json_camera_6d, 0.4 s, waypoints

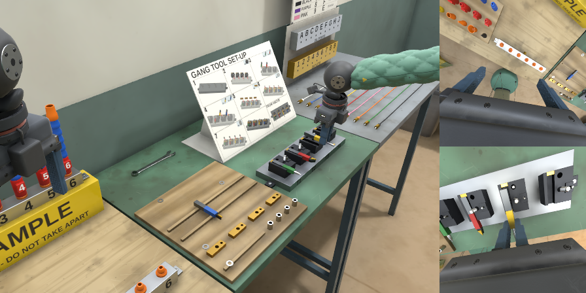R 322 -22 1199, -5 82 57, 66 -40 64, 11. L -258 86 523, 0 85 53, 39 -49 78, 110. Camera 1559, 0 -85 -53
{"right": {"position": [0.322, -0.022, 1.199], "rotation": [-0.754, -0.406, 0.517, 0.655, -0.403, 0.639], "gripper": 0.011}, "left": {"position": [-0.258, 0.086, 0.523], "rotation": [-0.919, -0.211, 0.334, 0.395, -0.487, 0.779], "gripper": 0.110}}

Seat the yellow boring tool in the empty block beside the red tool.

{"right": {"position": [0.322, -0.019, 1.200], "rotation": [-0.754, -0.407, 0.516, 0.655, -0.403, 0.639], "gripper": 0.007}, "left": {"position": [-0.258, 0.086, 0.522], "rotation": [-0.919, -0.210, 0.334, 0.395, -0.486, 0.780], "gripper": 0.110}}
